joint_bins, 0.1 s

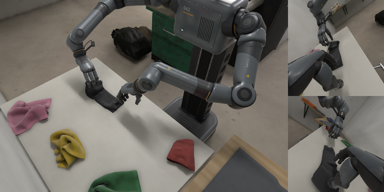R joints 38 75 -45 88 129 -58 -73, 563 -300 191, 5 21 -98, 27 94 22, 59, tips 16 9 124, 27 84 125, 6 85 124, -16 85 121. L joints 46 36 -54 107 63 -62 -6, 520 -48 202, 0 -1 -100, -28 96 -1, 43, tips 17 -17 124, 26 -76 125, 6 -77 125, -15 -77 121. Torso joints 637. Base. Camera 941 459 953, -47 -47 -74, -71 71 0

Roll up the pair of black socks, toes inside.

126 127 130 125 131 127 124 157 128 128 128 128 128 128 128 128 128 128 128 128 128 128 128 128 128 128 128 114 128 128 128 128 128 128 128 128 128 128 128 128 128 128 128 128
